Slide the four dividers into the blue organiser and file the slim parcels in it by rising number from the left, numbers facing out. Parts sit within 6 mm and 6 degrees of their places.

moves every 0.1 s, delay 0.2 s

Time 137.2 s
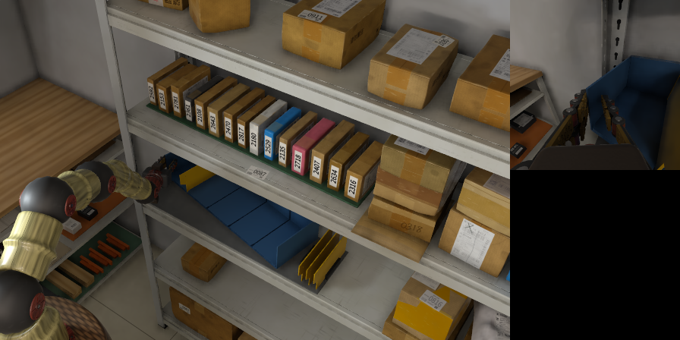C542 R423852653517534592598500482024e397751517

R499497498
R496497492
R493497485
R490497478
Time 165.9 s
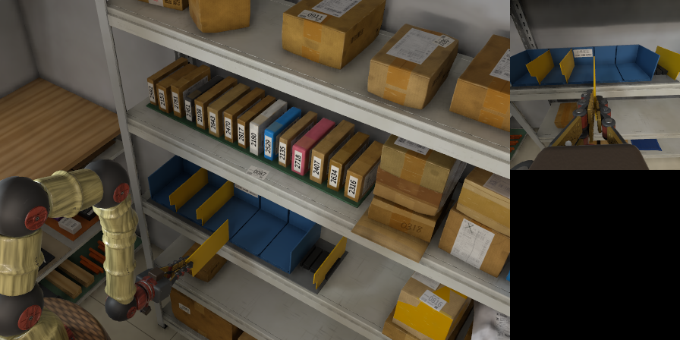C542 R450844525553535577582500443002e418716479

R501503501
R501503501
R501503501
R501502502
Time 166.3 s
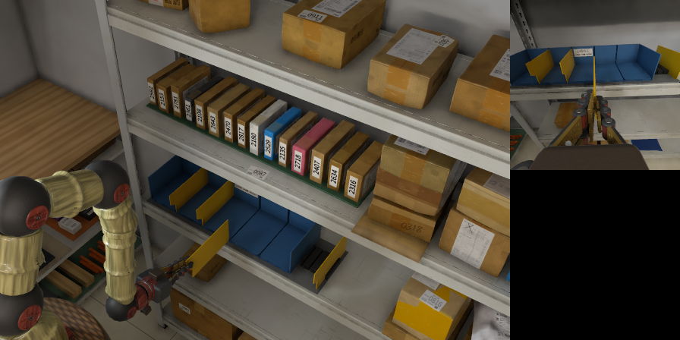C542 R450846526553535577582500443002e418718479

R502501503
R503499504
R504498503
R504498503
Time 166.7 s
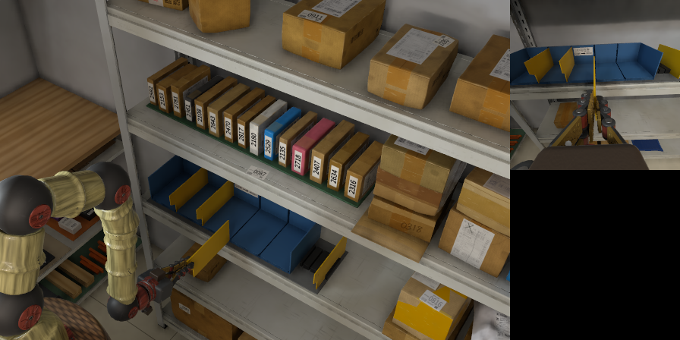C542 R451847528553535577582500443002e418719480

R504499503
R503499504
R503498504
R503498503
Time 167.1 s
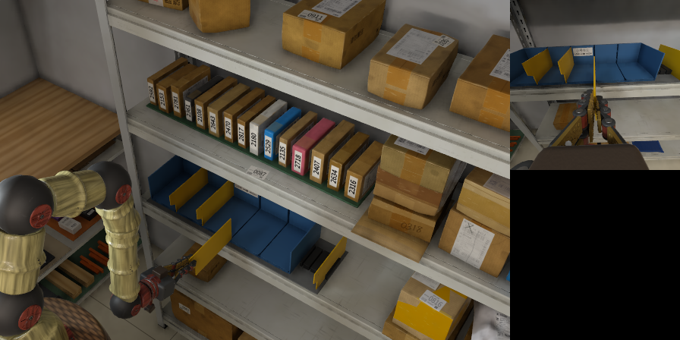C542 R453847530553535577582500443002e418719481

R503498502
hold
hold
hold
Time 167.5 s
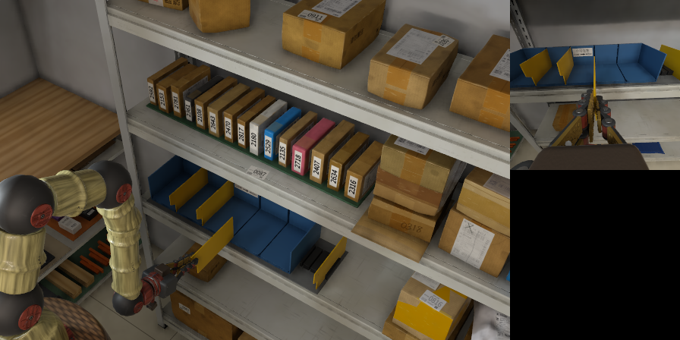C542 R454847531553535577582500443002e419718481

hold
R506499508
R513499519
R520499528
R523498532
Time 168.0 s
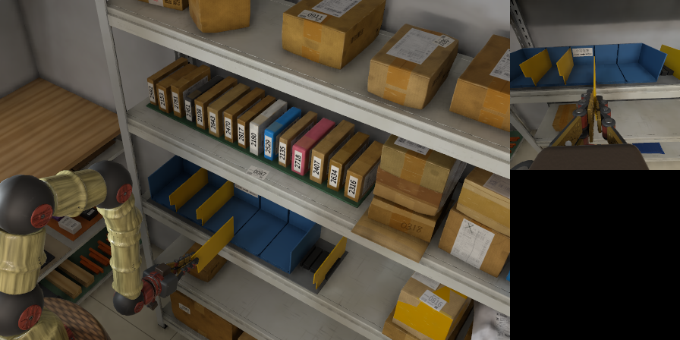C542 R455847533553535577582500443002e419719482

R524498533
R523498533
R523498533
R523497533
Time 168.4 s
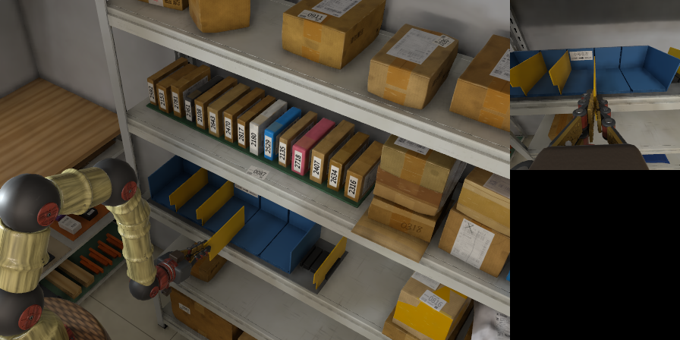C542 R466848549554535577582500443002e422720485

R520498529
R516498524
R511498517
R507499511
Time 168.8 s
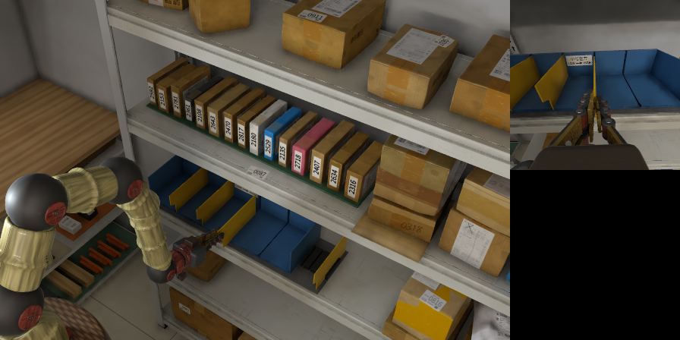C542 R474848561553536577582499443002e424722488

R502499505
hold
hold
hold
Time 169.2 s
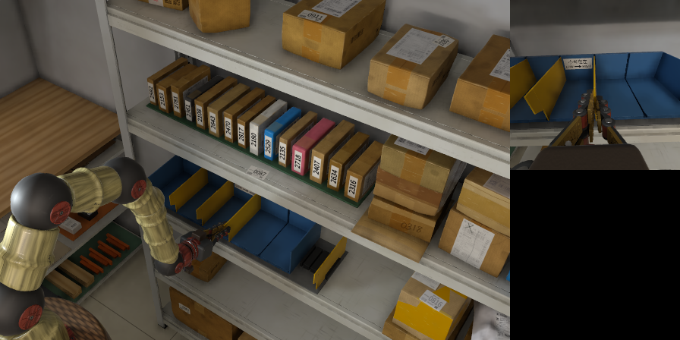C542 R477848565554535577582499443002e425723489

R500498501
R501498502
R501498504
R501498503
R501498503
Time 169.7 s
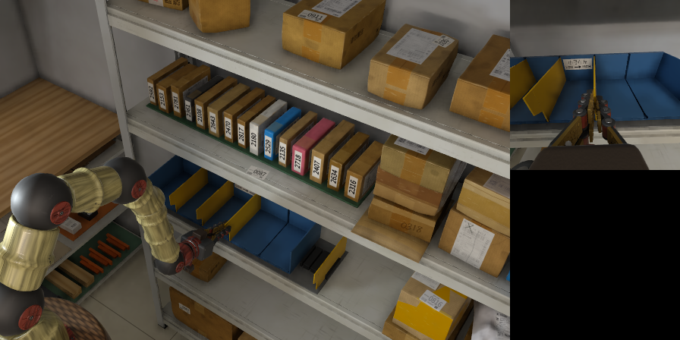C542 R478848566554535577582499443002e425723489

R499498499
hold
hold
hold
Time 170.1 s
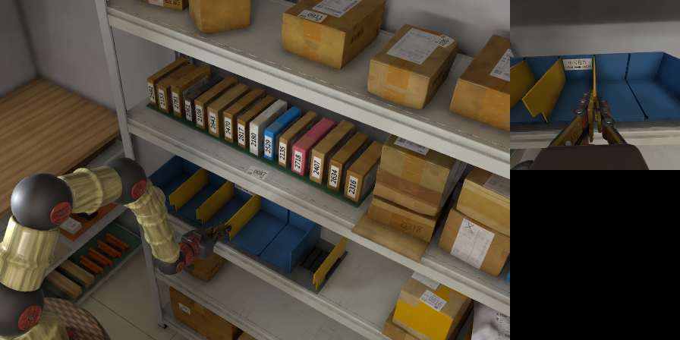C542 R478848566554535577582499443002e425723489

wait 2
R499498500500500500510
R499498500500500500509
hold
R499498500501500501500
hold
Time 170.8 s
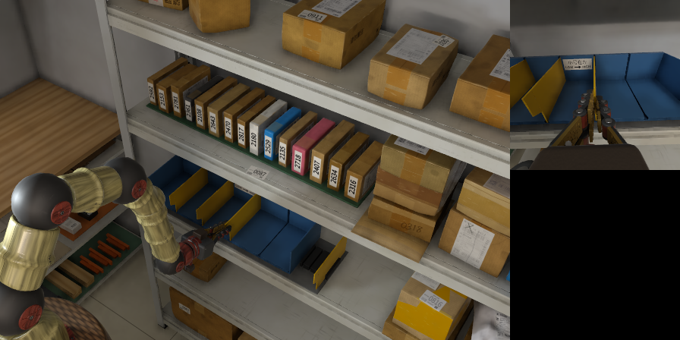C542 R478848566554535577582499443002e425723489

hold
hold
hold
R497498494
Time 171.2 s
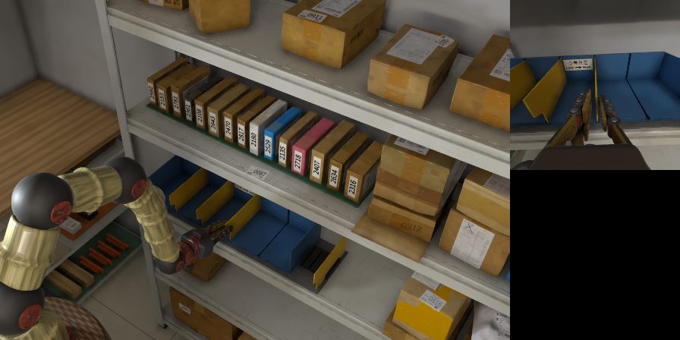C542 R478848567553535577582500443015e425723489

R491498485
R488498473
R495498462
R510498457
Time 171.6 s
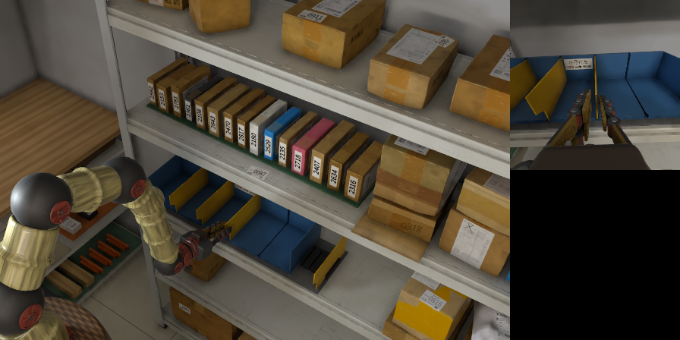C542 R475848563553535577582500443015e424721487

R530499459
R544500464
R549500467
R548499467
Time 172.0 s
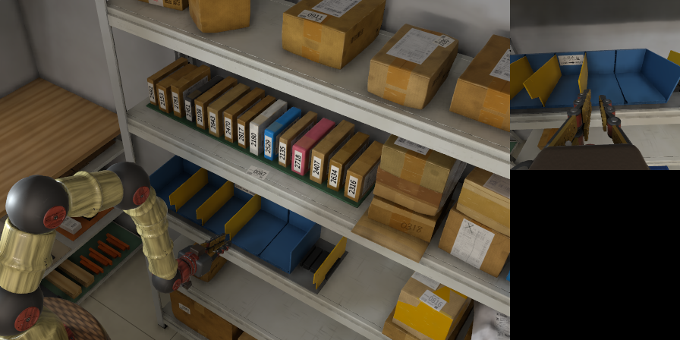C542 R482848546553535577582500443015e434721477

R548497466
R547497465
R547498466
R548498467
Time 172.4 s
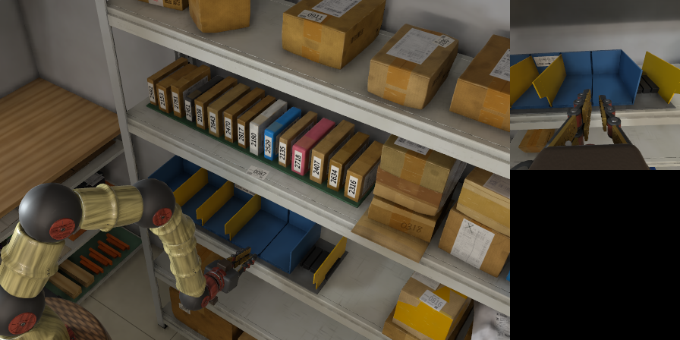C542 R503848532553535577582500443015e448722464

R547499467
R546498467
R545498468
R541497472499501500497
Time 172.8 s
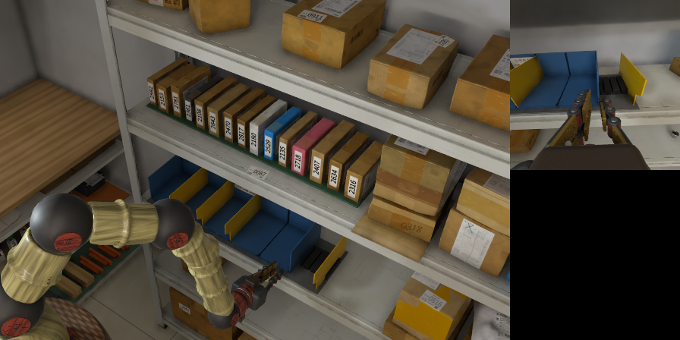C542 R525848516553535577582501443015e459724451

R532497480
R521497488
R509498495500500499500
hold
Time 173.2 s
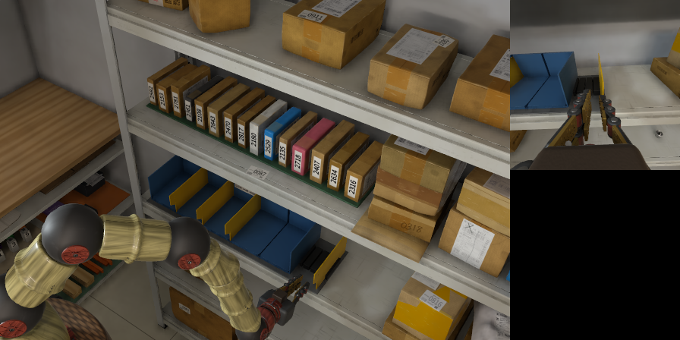C542 R539848508553535577582500443015e465726443

R498498500
hold
hold
hold
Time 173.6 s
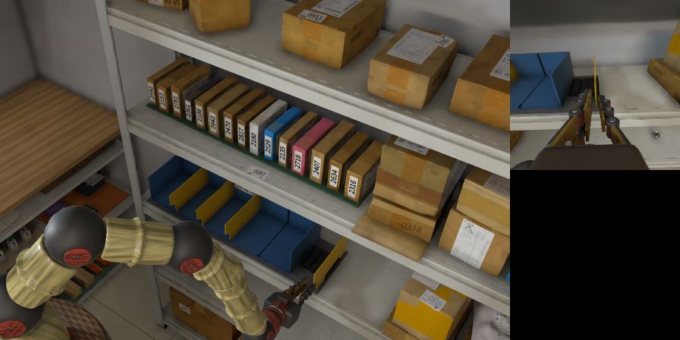C542 R540848507553535577582500443012e465727443

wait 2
R498497500
R497497501
hold
R498499500
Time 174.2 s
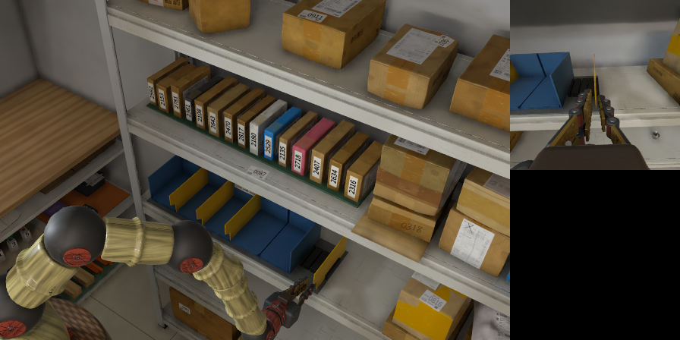C542 R540848507553535577582500443012e465726443

hold
hold
R503498504
R508499510
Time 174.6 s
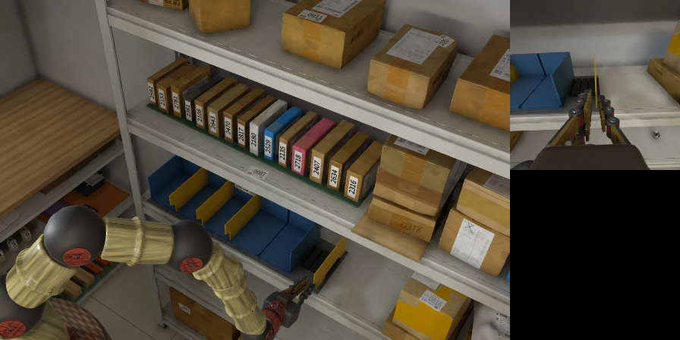C542 R540848507553535577582500443012e465727443

R510500514
R510500515
R509500514
R508498513
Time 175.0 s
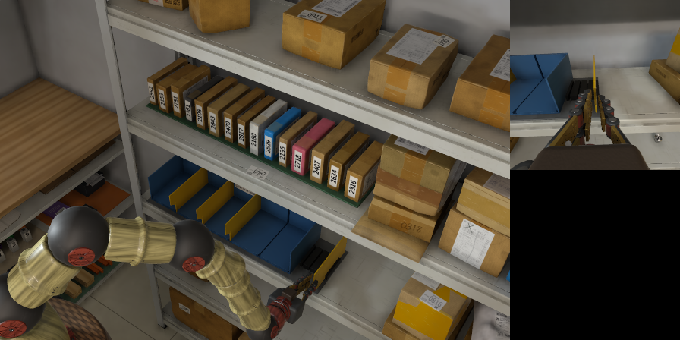C542 R545849513553535577582500443012e466729446

R504498509
hold
hold
R498498499500500501488
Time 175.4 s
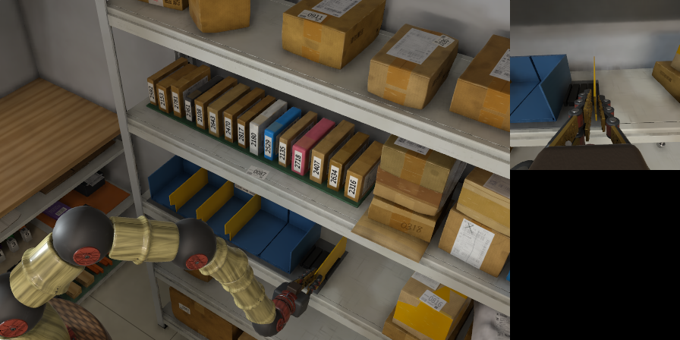C542 R547849517553535577582500443012e466731448

R499498499
hold
hold
hold
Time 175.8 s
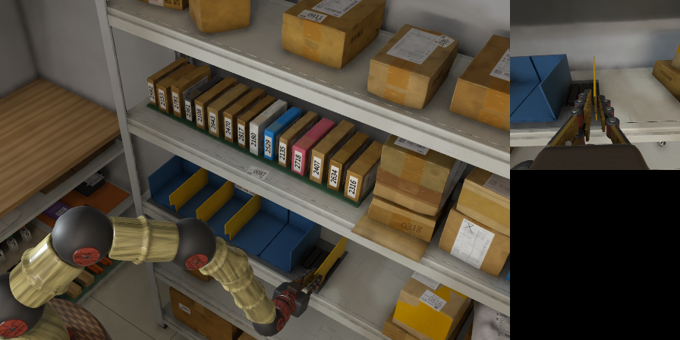C542 R547849516553536577582501443005e466730448

hold
hold
hold
R498497499
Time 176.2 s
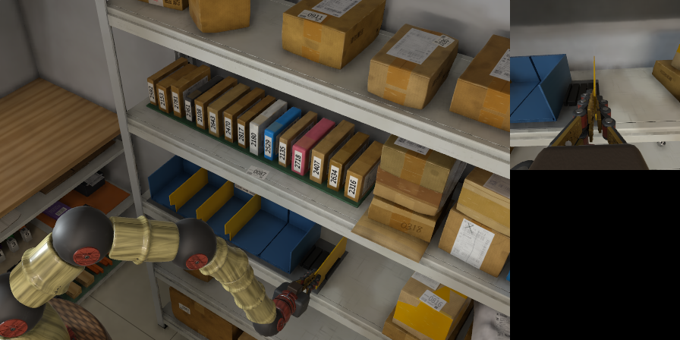C542 R547849516553536577582501443002e466730448

R493495492
R487492482
R478491470
R471493461
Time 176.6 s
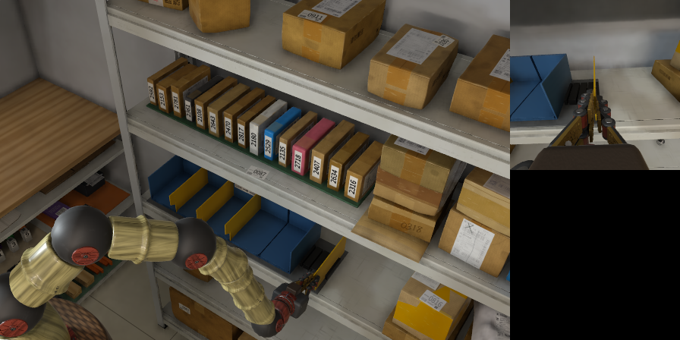C542 R544848511553536577582501443002e466728446

R468494455
R468494453501500499500
R468494453
R467495454
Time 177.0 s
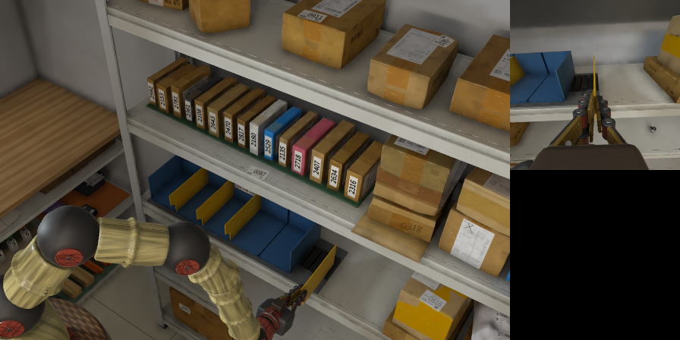C542 R532846495553536577582500443002e464721435

R464495460500500500500
R460495468
R456496491
R454498515
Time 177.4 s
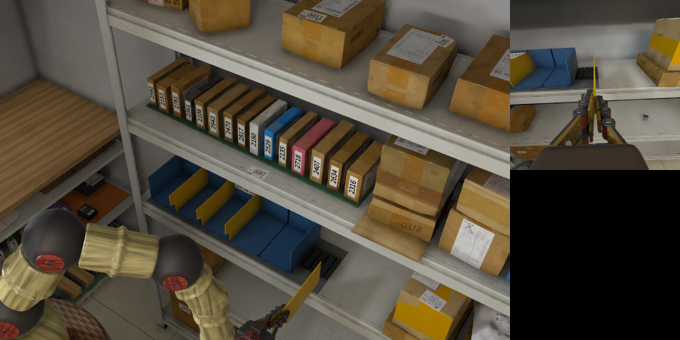C542 R517844478553536576582500443002e460717424

R452499531e484501529
R452499534
R452498532
R452498530501499499500
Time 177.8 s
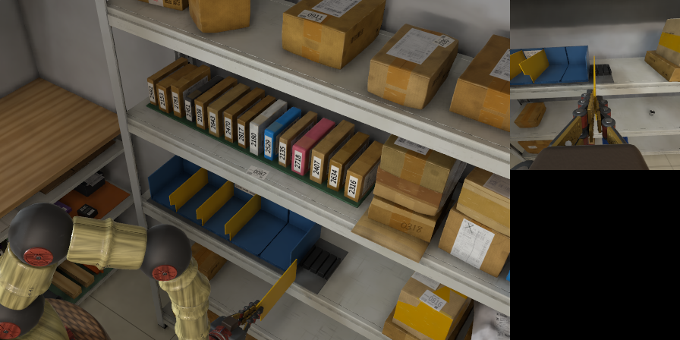C542 R498844488554536576582500442002e454715434

R453498530
R454499530
R467499528
R482498524
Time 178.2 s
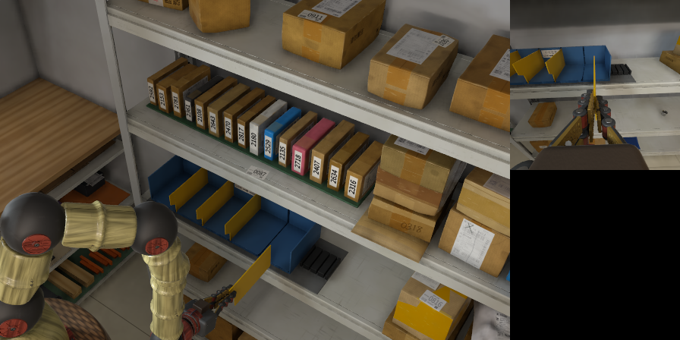C542 R479844501554535576582500442002e445715450

R494498515
hold
hold
hold
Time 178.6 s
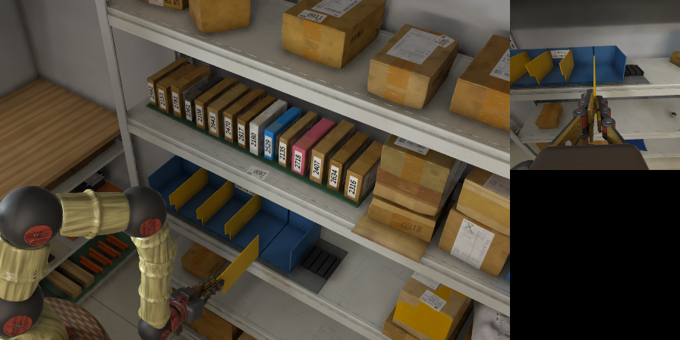C542 R474844508554535577582500443002e441716457

hold
hold
hold
R500499500
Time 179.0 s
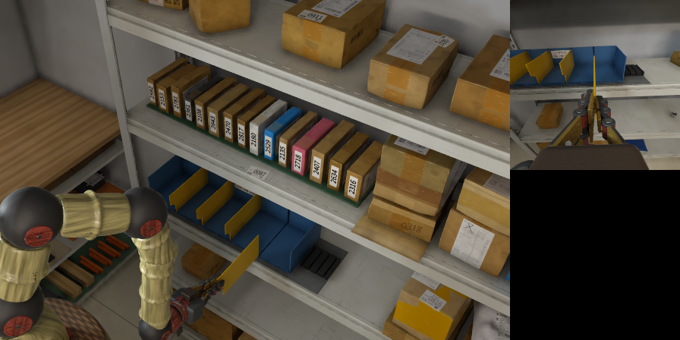C542 R474844508553535577582500443002e441716457

hold
hold
hold
R499499499
R499501500
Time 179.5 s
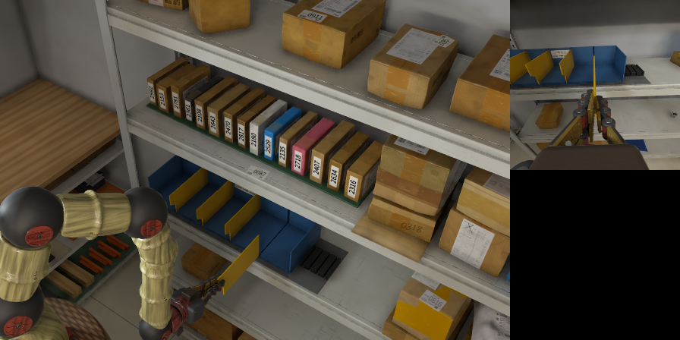C542 R475844508553535577582500443002e441716457

R499503501
R500503502
R501503503
R501502503
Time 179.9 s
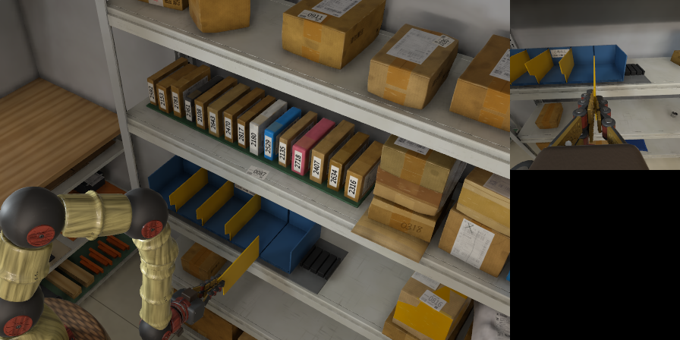C542 R475846509553535577582500443002e442717457

R501501503
R502499504
R503498504
R502498504
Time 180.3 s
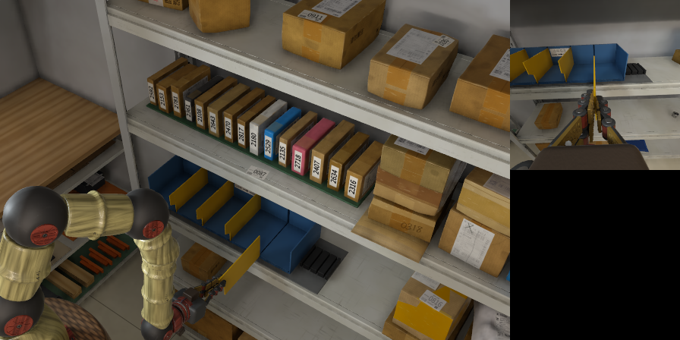C542 R476847510553535577582500443002e442719459

R502498504
R503498505
R503498505
R502498504
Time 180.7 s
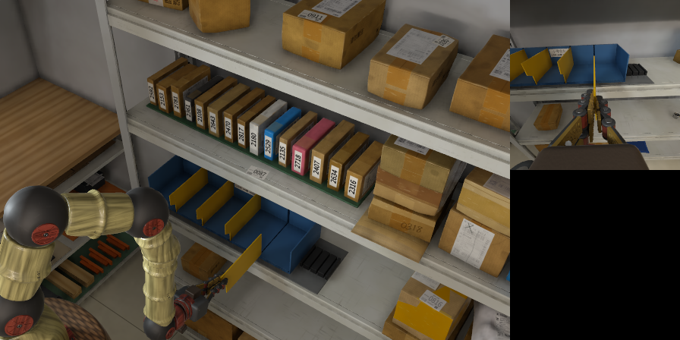C542 R477847512553535577582500443002e441718460

R501498502
hold
hold
hold
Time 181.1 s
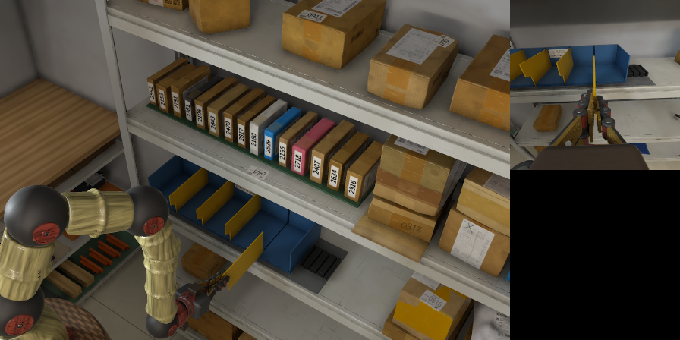C542 R478847514553535577582500443002e441718461

hold
R506499509
R513499519
R519499528
R521499532
R522498534
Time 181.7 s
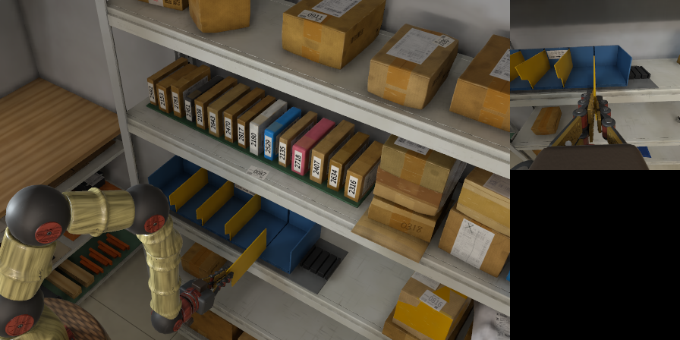C542 R484848523553535577582500443002e441719464

R522497534
R522497533
R522497533500499500500
R519499529
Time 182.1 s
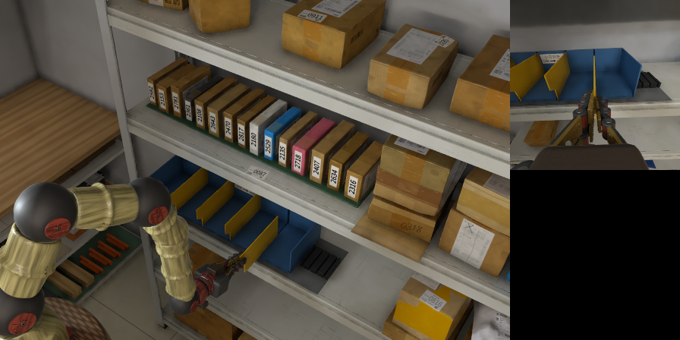C542 R493848536554535577582500443002e441720470

R516498524
R510499517
R506498511
R502498504501500500500
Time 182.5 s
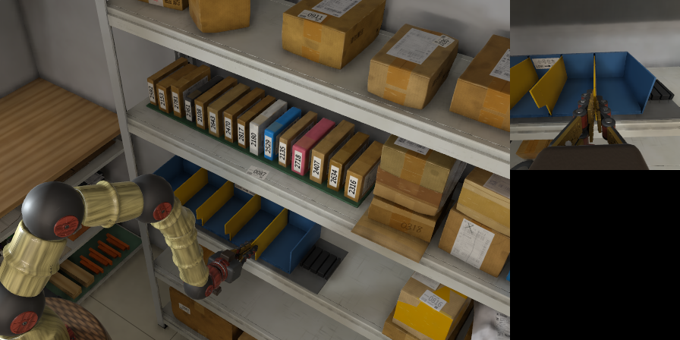C542 R501848547553536577582499443002e442723474

hold
hold
R499498500
R500498501
R501498503
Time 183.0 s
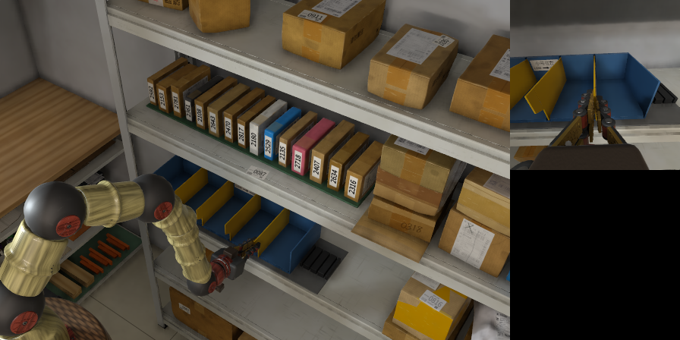C542 R502848548553535577582500443002e442723475

R501498504
R501498504
R501498504
R499498499
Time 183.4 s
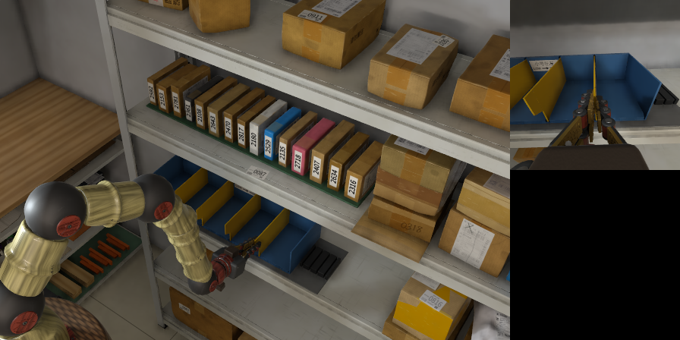C542 R503848549553535577582500443002e442723475

hold
hold
hold
hold
